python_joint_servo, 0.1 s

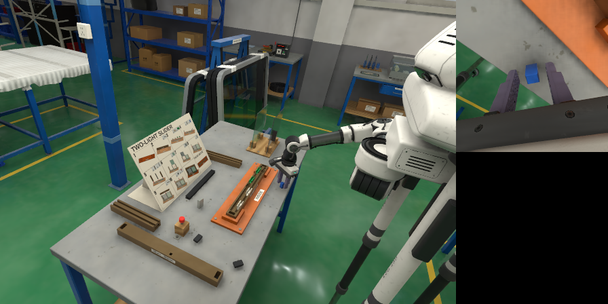R joints 101 95 -112 120 -97 68 -35, 533 -279 28, 1 0 -100, 82 -58 0, 38. Torso joints 687. Base. Camera 387 760 804, 34 -78 -53, -89 -45 9
arm.servo_j([1.759, 1.658, -1.950, 2.097, -1.688, 1.192, -0.614])
arm.gripper.move(0.038)
torso.move(0.687)
base.move(0.000, 0.000, 0.000)

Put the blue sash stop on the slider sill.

arm.servo_j([1.760, 1.658, -1.950, 2.096, -1.688, 1.192, -0.617])
arm.gripper.move(0.000)
